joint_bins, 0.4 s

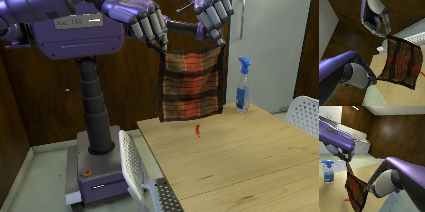R joints 100 8 -78 90 61 -57 64, 774 271 1124, 5 42 -91, 84 48 27, 0, tips 27 68 216, 29 94 218, 12 79 110, -18 75 98, -39 73 89. L joints 53 66 -19 123 59 -75 -2, 773 532 1124, 47 28 -84, -79 56 -26, 0, tips 25 -71 219, 28 -94 221, 11 -78 110, -17 -75 98, -39 -73 89. Torso joints 366. Camera 1632 -2 1272, -88 26 -40, 31 95 -6

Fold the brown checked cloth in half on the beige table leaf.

128 128 128 129 128 127 128 0 128 128 128 128 128 128 128 128 128 128 128 128 128 128 128 128 128 128 128 128 127 128 0 128 128 128 128 128 128 128 128 128 128 128 128 128 128 128 128
